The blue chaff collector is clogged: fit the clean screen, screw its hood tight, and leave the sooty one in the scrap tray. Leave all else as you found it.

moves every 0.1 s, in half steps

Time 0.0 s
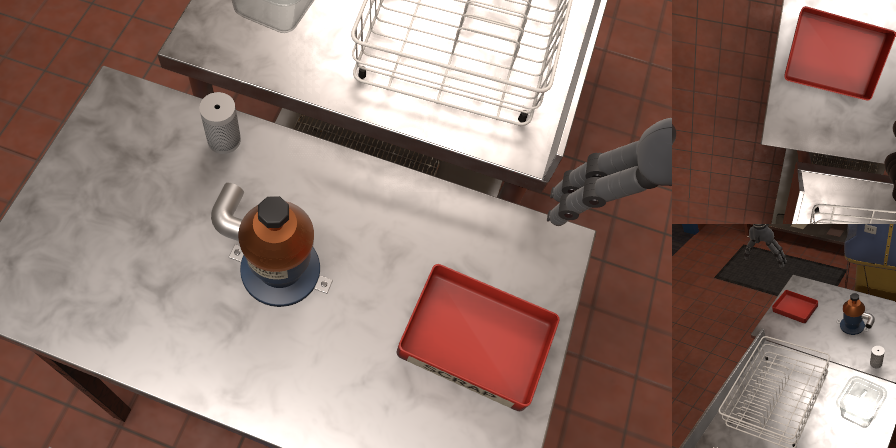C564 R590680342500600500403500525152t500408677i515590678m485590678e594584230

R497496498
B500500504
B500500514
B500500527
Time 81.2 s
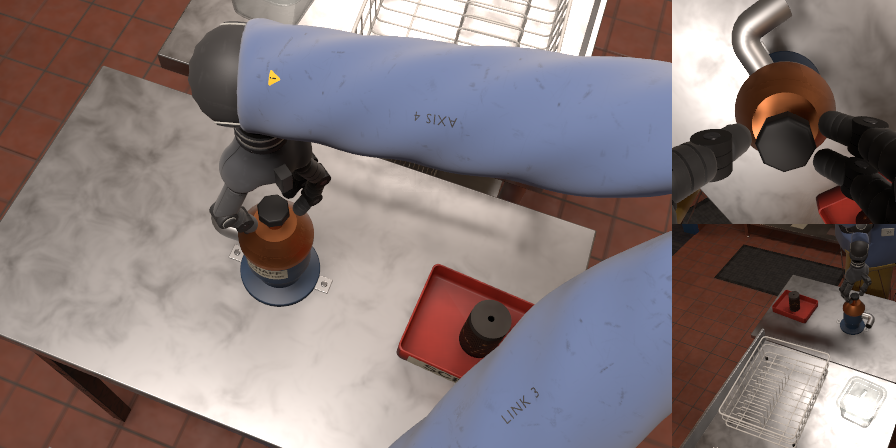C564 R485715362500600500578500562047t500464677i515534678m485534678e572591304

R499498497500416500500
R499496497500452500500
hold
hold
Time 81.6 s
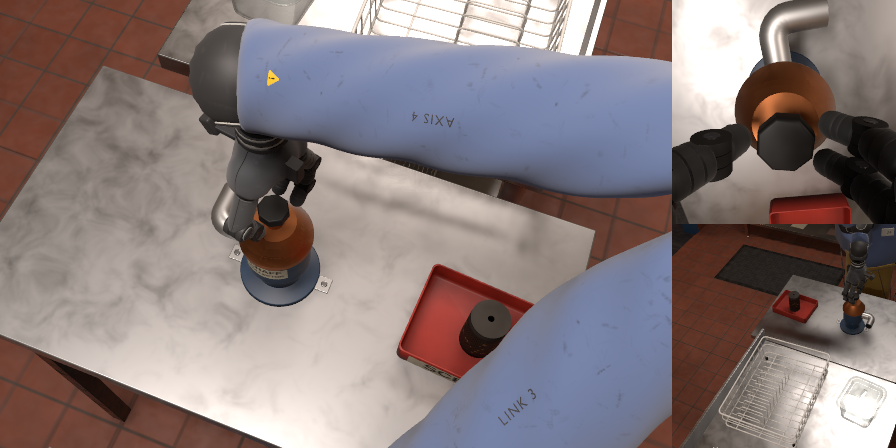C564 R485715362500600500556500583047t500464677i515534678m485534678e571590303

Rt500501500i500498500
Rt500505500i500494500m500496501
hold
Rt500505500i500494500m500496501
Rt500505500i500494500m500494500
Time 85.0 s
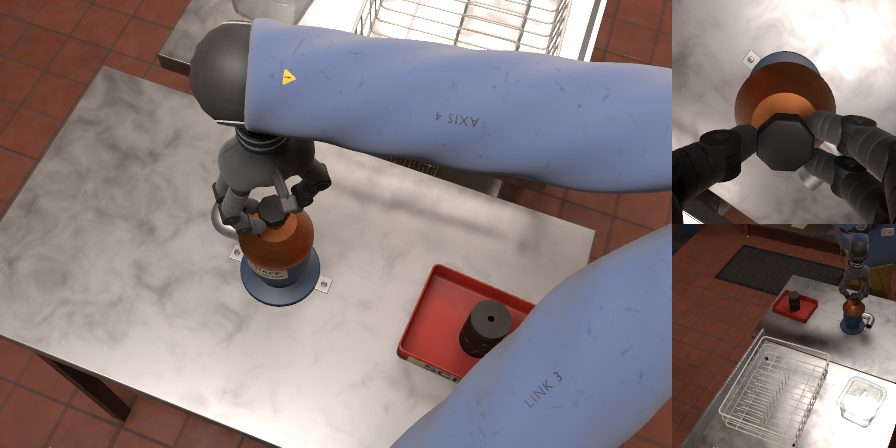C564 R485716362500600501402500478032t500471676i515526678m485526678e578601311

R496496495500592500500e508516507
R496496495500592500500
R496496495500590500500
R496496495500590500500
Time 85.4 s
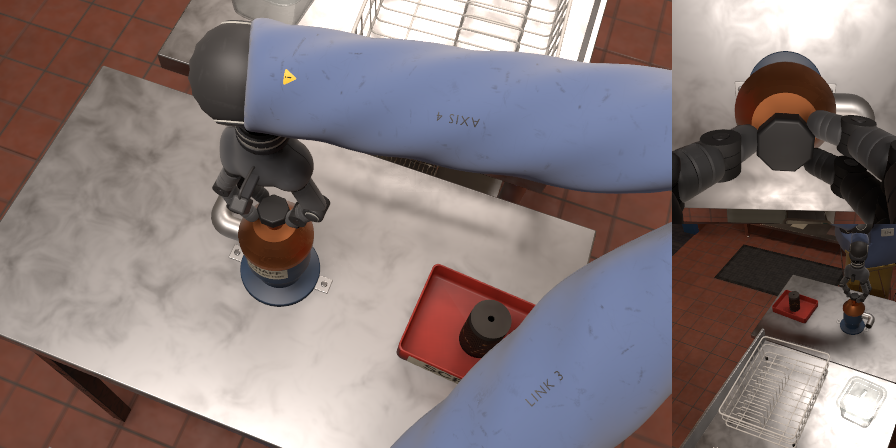C564 R485716362501600500412500547032t500471676i515526678m485526678e578603312

R495496497500592500500e512518507
R495496497500592500500
R497496498500592500500
R497496498500580500500
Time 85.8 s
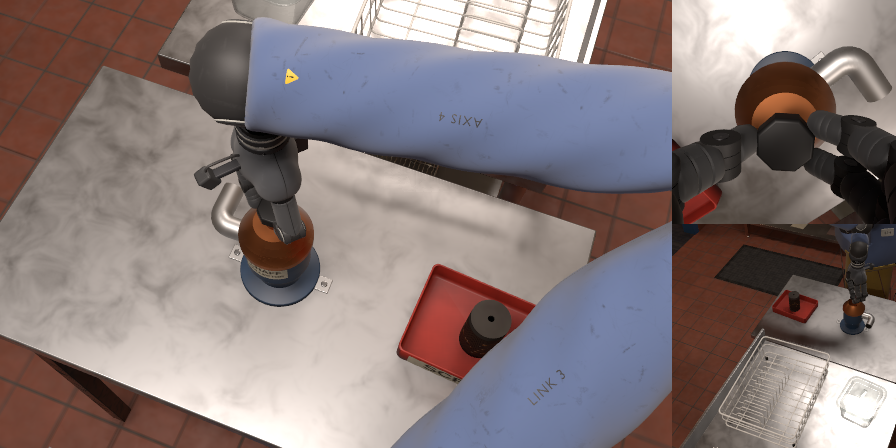C564 R485716362500600500464500593032t500471676i515526678m485526678e579605313

R497496498500544500500
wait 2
Rt500527490i500479493m500481494
Rt500512496i500490497m500491497
Rt500499500i500501500m500501500
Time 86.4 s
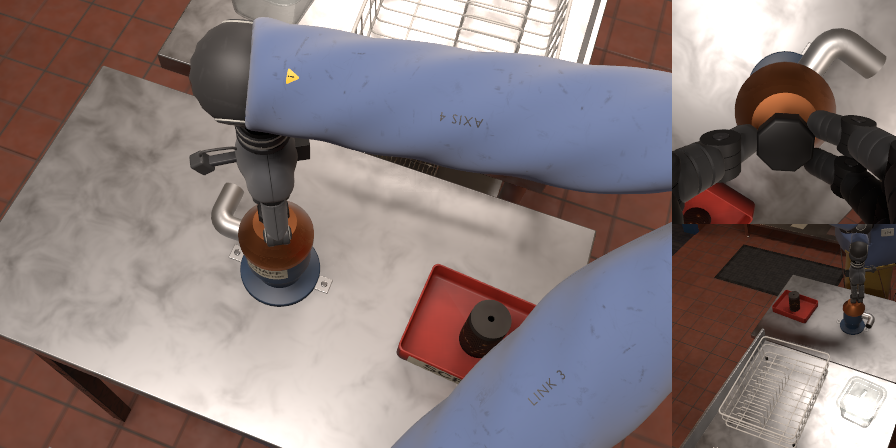C564 R485716362500600500483500599033t500471676i515526678m485526678e580605313

R497496498500492500500t500498500i500502500m500502500
R498498496500460500500t500498500i500503500m500503500e491474483
R498498496500424500500t500497500i500504500m500504500
R498496496502410501500t500495500i500506500m500506500
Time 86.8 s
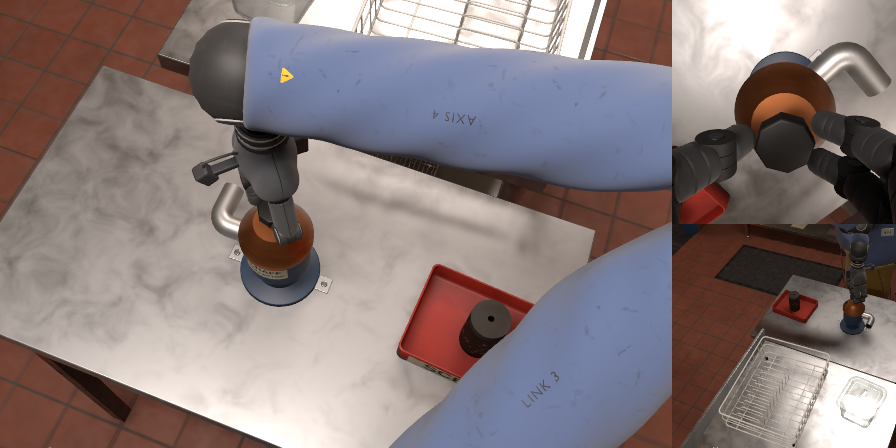C564 R485716362500600500454500589040t500467677i515530678m485529678e577600310

R499498497500408500500
R501498498500408500500t500499500
R498496499500408500500
R498496496500410500500e506508501
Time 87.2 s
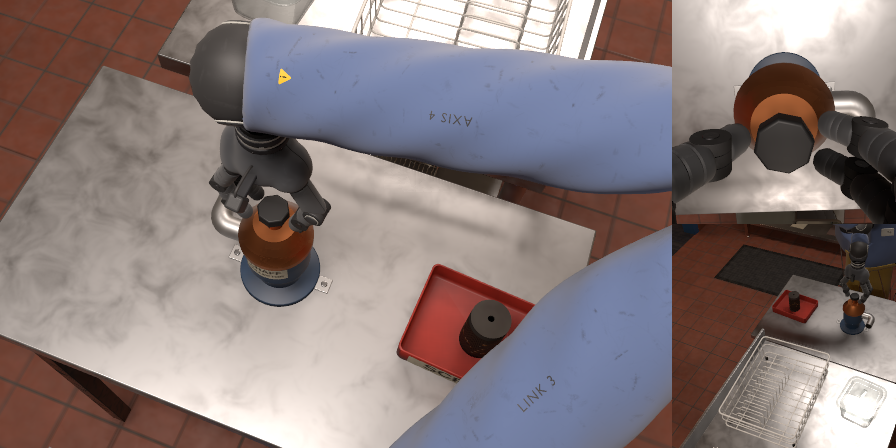C564 R485716362500600500407500537048t500464677i515534678m485534678e576598309

R498496496500412500500e512518507
R499498497500412500500
R498498499500410500500
R498496496500410500500e503500499
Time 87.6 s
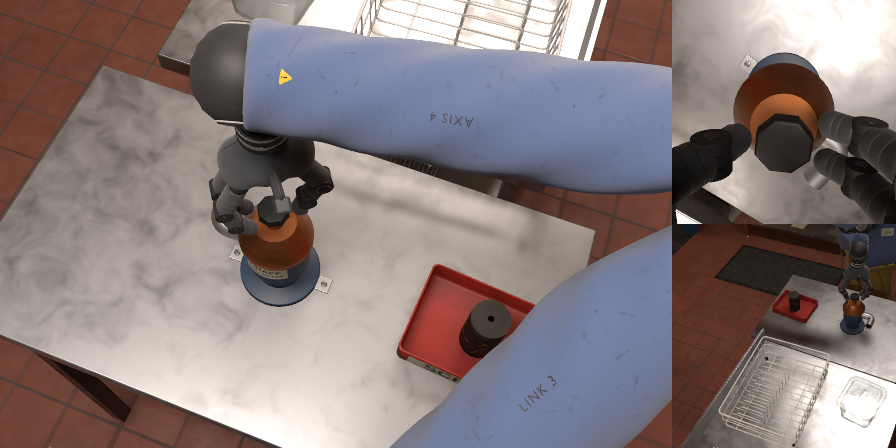C564 R485716362500600500405500468047t500464677i515534678m485534678e576598309

R498496496500410500500
R499498497500408500500
R499498497500408500500
R499496497500410500500
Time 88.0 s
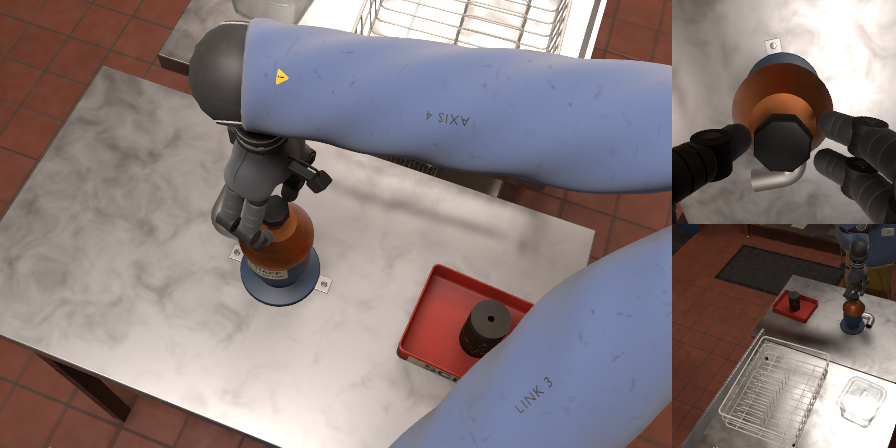C564 R485716362500600500449500414047t500464677i515534678m485534678e575597308

R498496499500408500500e504502498
R497498498500408500500
R498498496500408500500
R499496497500408500500
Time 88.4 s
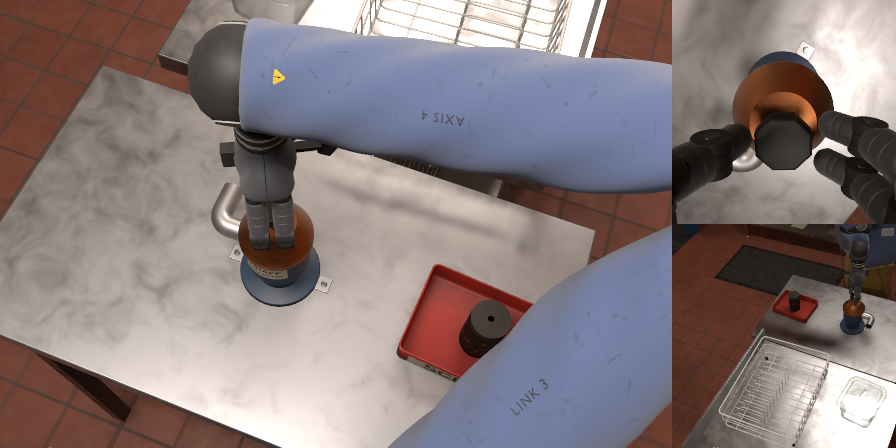C564 R485716362500600500518500402047t500464677i515534678m485534678e574595307

R499496497500410500500
R499498497499408502500
R498498496499408502500e505504498
R499496497502408501500
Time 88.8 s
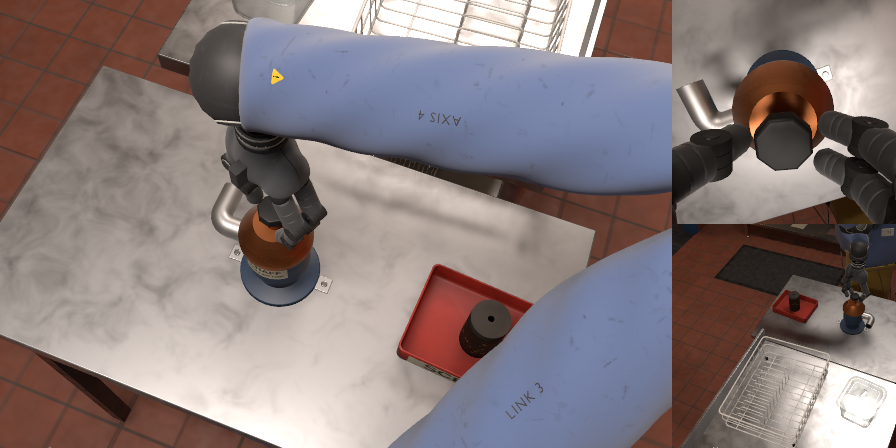C564 R485716362500600499572500431047t500464677i515534678m485534678e573594306

R499496497502408501500
R498496496500408500500
R498498496500410500500
R497498498500410500500e502500501
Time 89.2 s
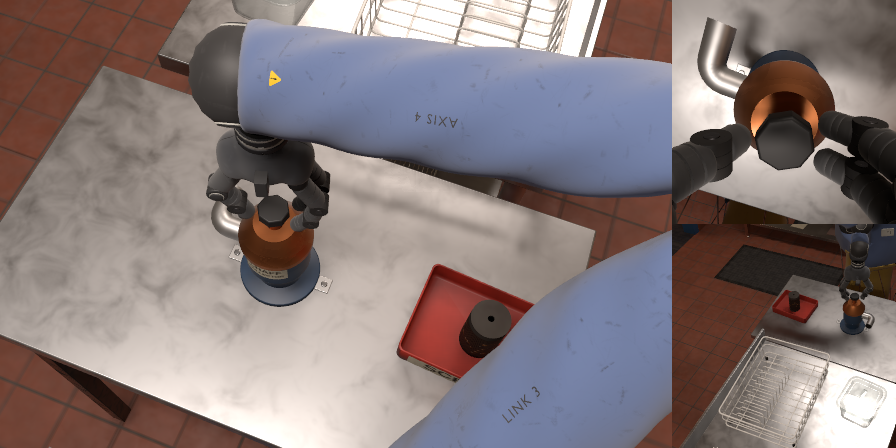C564 R485716362500600500600500504047t500464677i515534678m485534678e572591304

R499498497500410500500
R501498498500408500500
R499496497500408500500
R498496496500418500500
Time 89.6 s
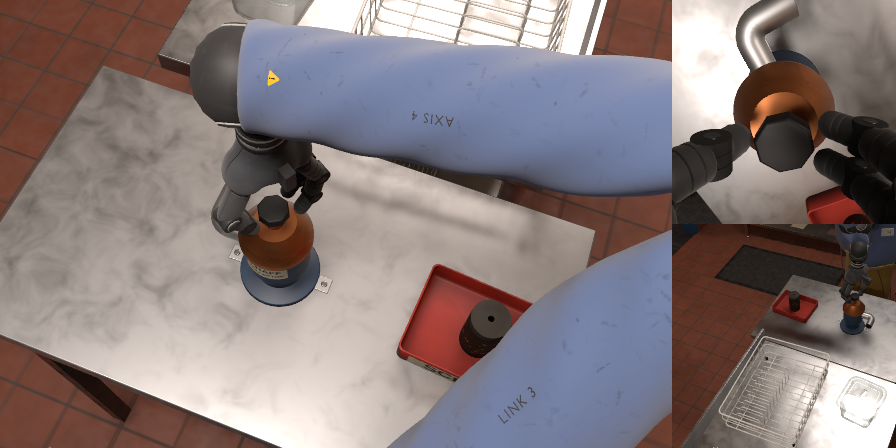C564 R485716362500600500573500568047t500464677i515534678m485534678e570589303

R498496496500452500500
hold
hold
Rt500501500i500499500m500499500
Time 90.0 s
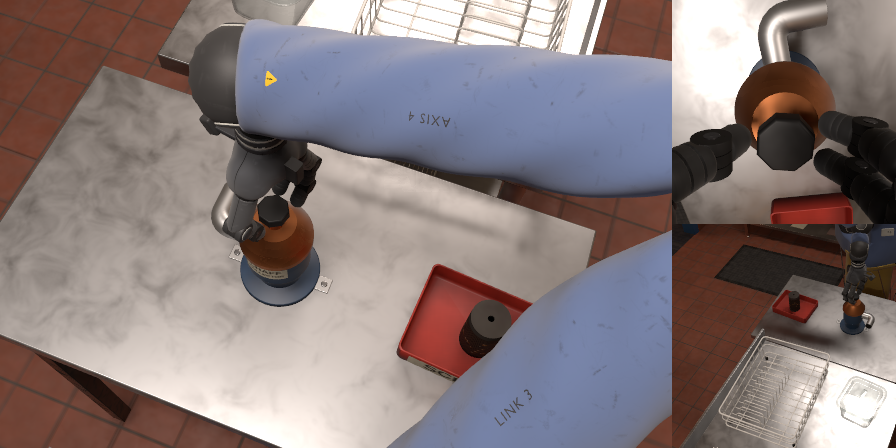C564 R485716362500600500557500582047t500464677i515534678m485534678e570589303

Rt500505500i500495500m500495500
Rt500505500
Rt500505500i500495500m500495500
Rt500505500i500495500m500495500
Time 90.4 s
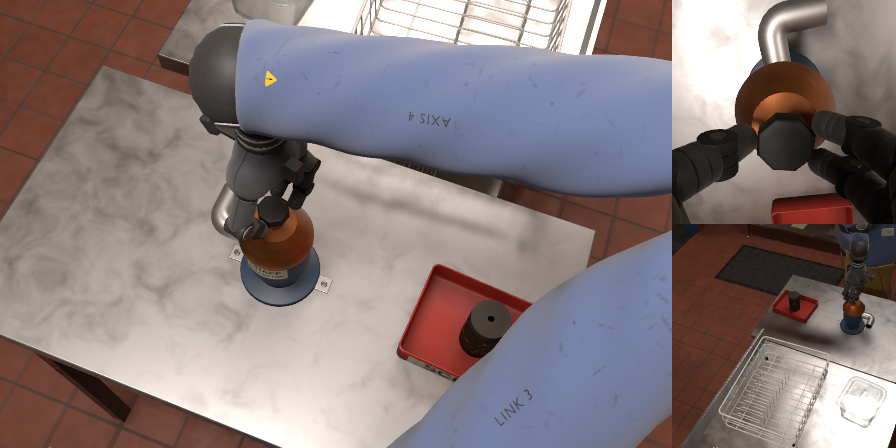C564 R485716362500600500557500582038t500469677i515530678m485529678e570589303

Rt500501500i500495500m500495500
Rt500502500i500499500m500499500
R499498497500502500500t500512496i500492497m500492497
Rt500524491i500484494m500484494
Rt500530487i500478492m500478492
